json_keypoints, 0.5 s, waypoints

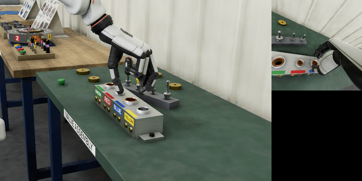R 382 -503 950, 2 -2 -100, 69 -72 2, 42, tips 20 34 177, 34 97 178, 9 97 178, -14 59 84, -32 59 76. Base. Camera -371 -1202 1275, 71 64 -31, 68 -73 3
{"arm": {"points": [379.5, -501.4, 1070.2, 360.5, -480.8, 949.5, 403.2, -525.6, 951.0], "thumb": [20.2, 33.9, 176.9], "index": [33.6, 97.2, 178.4], "middle": [8.7, 97.0, 177.6], "ring": [-14.1, 59.1, 83.9], "little": [-31.9, 59.2, 75.5]}, "base": [0.0, 0.0, 0.000]}

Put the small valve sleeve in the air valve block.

{"arm": {"points": [522.5, -362.2, 1090.8, 502.3, -340.4, 970.0, 547.3, -387.6, 971.6], "thumb": [20.8, 32.7, 176.9], "index": [33.6, 99.6, 178.4], "middle": [8.7, 99.3, 177.7], "ring": [-13.9, 57.3, 94.0], "little": [-30.3, 55.9, 84.2]}}
